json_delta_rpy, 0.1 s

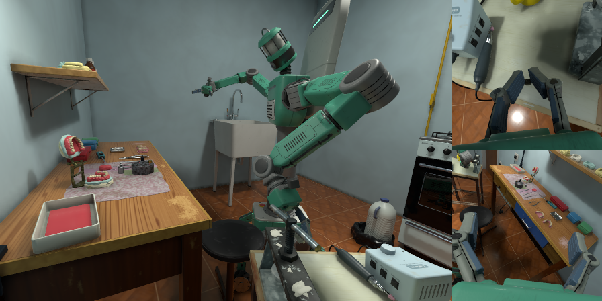R 548 -298 475, 17 94 -31, 98 -15 9, 116. L 94 724 71, -39 66 -64, 86 51 0, 9. Base. Camera 275 1230 391, 6 -98 -20, -100 -7 4

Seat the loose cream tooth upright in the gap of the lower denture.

{"left": {"position": {"x": 19.1, "y": -6.4, "z": 8.5}, "rotation": {"roll": 0.1, "pitch": 0.0, "yaw": -4.0}, "grip": 0.06}}
